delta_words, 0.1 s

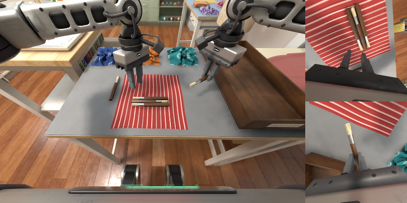R 206 267 325, 0 100 0, -54 0 84, 14. L -61 280 302, 0 98 -17, -56 -14 -81, 30. Base. Head 0 53. Camera 347, 0 80 61, 100 0 0

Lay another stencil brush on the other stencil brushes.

R left 18 near 9 cw 4 close 6 L left 34 up 1 away 6 tipaway 1 cw 9 tipright 1 B500500500
